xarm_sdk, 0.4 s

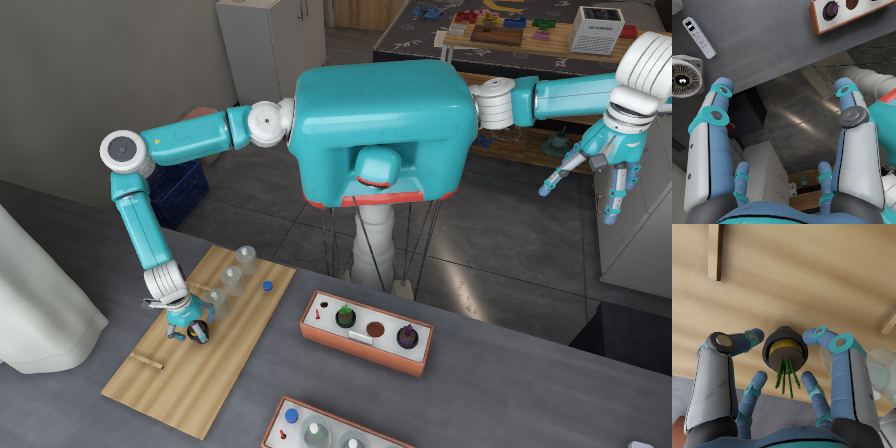R 357 -504 71, 0 0 -100, -61 79 0, 62, tips 0 -37 123, 36 0 123, 0 38 123, -38 0 123. L 388 302 501, 0 0 -100, 0 -100 0, 126, tips 0 73 123, 73 0 123, 0 -73 123, -73 0 123. Base. Camera 866 -138 967, -68 1 -73, 6 100 -4
right.set_servo_cartesian([356.7, -504.1, 70.6, -180.0, -0.1, -142.5])
right.set_gripper_position(418)
right.move_thumb(0.0, -37.0, 123.3)
right.move_index(35.8, 0.0, 123.3)
right.move_middle(0.0, 38.5, 123.0)
right.move_ring(-37.5, 0.0, 123.1)
left.set_servo_cartesian([388.5, 301.9, 501.4, -180.0, 0.2, 0.0])
left.set_gripper_position(850)
left.move_thumb(0.0, 72.7, 123.1)
left.move_index(72.8, 0.0, 123.1)
left.move_middle(0.0, -72.8, 123.1)
left.move_ring(-72.8, 0.0, 123.1)
base.move(0.0, 0.0, 0.0)

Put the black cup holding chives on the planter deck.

right.set_servo_cartesian([356.9, -504.1, 70.7, -179.9, -0.1, -142.5])
right.set_gripper_position(442)
right.move_thumb(0.0, -39.4, 123.3)
right.move_index(39.4, 0.0, 122.9)
right.move_middle(0.0, 39.5, 122.9)
right.move_ring(-39.2, 0.0, 123.1)
left.set_servo_cartesian([388.5, 302.0, 501.4, -180.0, 0.1, 0.0])
base.move(-0.1, 0.0, 0.0)
